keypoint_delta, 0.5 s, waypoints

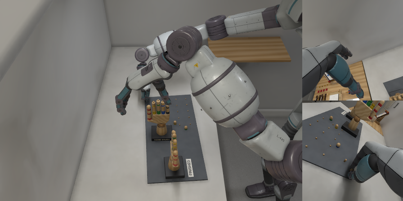R -88 1184 1254, -1 100 0, -4 0 -100, 1, tips 21 42 153, 24 71 155, 9 54 92. L -53 646 655, 0 100 0, 99 0 13, 119, tips 22 14 152, 30 -130 154, 6 -130 154. Base. Camera 1215, -4 69 72, 100 5 0

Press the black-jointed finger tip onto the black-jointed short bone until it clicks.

R509455493500499496500499505t501514496i502487496m500500492 L500500500 B500500500
